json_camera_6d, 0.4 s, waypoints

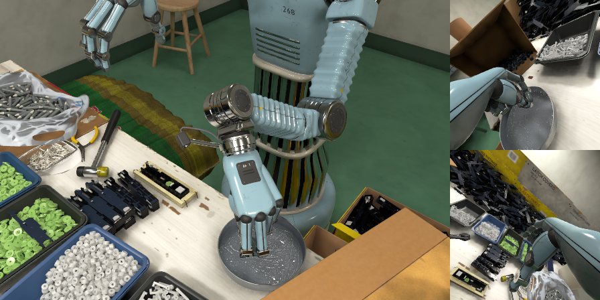R -167 -184 695, 0 76 65, -65 49 -58, 108, tips 16 23 126, 25 155 127, 7 155 127, -11 156 122, -28 156 103. L 39 163 695, -2 73 68, -32 -65 69, 0, tips 16 -86 124, 26 -95 127, 6 -92 125, -9 -65 58, -22 -62 50. Camera 626, 1 -76 -64
{"right": {"position": [-0.167, -0.184, 0.695], "rotation": [0.760, 0.422, -0.494, -0.650, 0.488, -0.583], "gripper": 0.108, "thumb": [0.016, 0.023, 0.126], "index": [0.025, 0.155, 0.127], "middle": [0.007, 0.155, 0.127], "ring": [-0.011, 0.156, 0.122], "little": [-0.028, 0.156, 0.103]}, "left": {"position": [0.039, 0.163, 0.695], "rotation": [-0.946, 0.205, -0.253, -0.325, -0.648, 0.689], "gripper": 0.000, "thumb": [0.016, -0.086, 0.124], "index": [0.026, -0.095, 0.127], "middle": [0.006, -0.092, 0.125], "ring": [-0.009, -0.065, 0.058], "little": [-0.022, -0.062, 0.050]}}

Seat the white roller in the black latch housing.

{"right": {"position": [-0.167, -0.184, 0.695], "rotation": [0.760, 0.422, -0.494, -0.650, 0.488, -0.583], "gripper": 0.108, "thumb": [0.016, 0.023, 0.126], "index": [0.025, 0.155, 0.127], "middle": [0.007, 0.155, 0.127], "ring": [-0.011, 0.156, 0.122], "little": [-0.028, 0.156, 0.103]}, "left": {"position": [-0.033, 0.100, 0.749], "rotation": [-0.988, -0.101, 0.117, 0.155, -0.678, 0.719], "gripper": 0.000, "thumb": [0.019, -0.101, 0.116], "index": [0.023, -0.085, 0.123], "middle": [0.006, -0.085, 0.122], "ring": [-0.010, -0.065, 0.058], "little": [-0.021, -0.062, 0.050]}}
